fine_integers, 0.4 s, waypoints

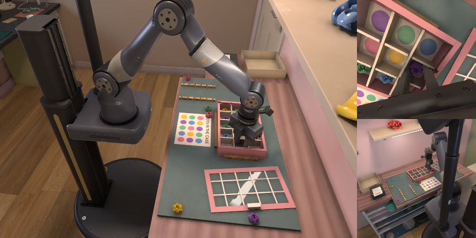R 554 -129 43, 0 0 -100, 70 -71 0, 30. Base. Camera 391 -794 734, -8 75 -66, 99 10 0
55417,-12906,4299,29061,11895,-54,2977,0,0,0

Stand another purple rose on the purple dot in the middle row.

55409,-12907,4335,29050,11884,-43,2700,-1,-22,0
